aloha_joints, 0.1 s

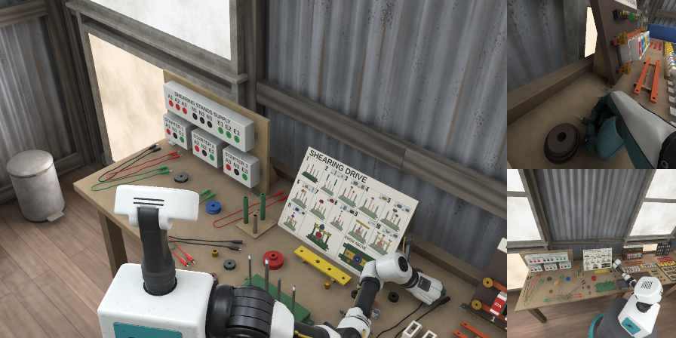R joints 23 39 67 -6 -70 110, 490 -663 -5, 47 -15 -87, -30 -95 1, 1, tips 19 34 105, 20 57 107, 7 43 69, -10 40 62, -21 39 56. Torso joints 317. Base. Camera -679 -311 1271, 80 13 -59, 16 -99 0
[0.408, 0.681, 1.161, -0.099, -1.221, 1.922, 0.01, 0.019, 0.034, 0.105, 0.020, 0.057, 0.107, 0.007, 0.043, 0.069, -0.010, 0.040, 0.062, -0.021, 0.039, 0.056, 0.317, 0.000, 0.000, 0.000]

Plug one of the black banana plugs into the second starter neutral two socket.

[0.406, 0.679, 1.154, -0.097, -1.214, 1.920, 0.00, 0.019, 0.043, 0.102, 0.021, 0.048, 0.103, 0.007, 0.043, 0.067, -0.010, 0.040, 0.059, -0.021, 0.039, 0.054, 0.317, 0.000, 0.000, 0.000]
